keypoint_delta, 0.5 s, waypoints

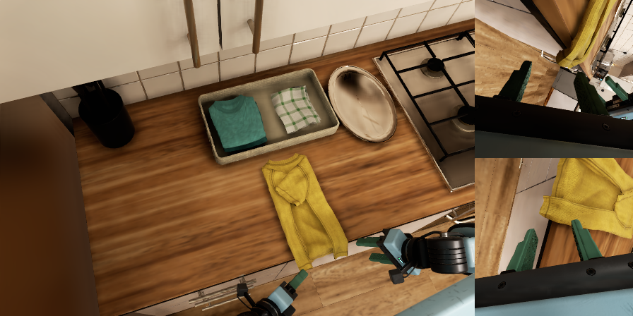R 343 960 185, -49 85 21, -66 -51 55, 49. L 163 1027 116, 63 49 60, 35 -87 34, 61. Base. Camera 1944, 0 91 42, 100 -1 0

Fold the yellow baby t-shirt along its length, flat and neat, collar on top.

R471476514534505486560536505 L500500500500500500500500500
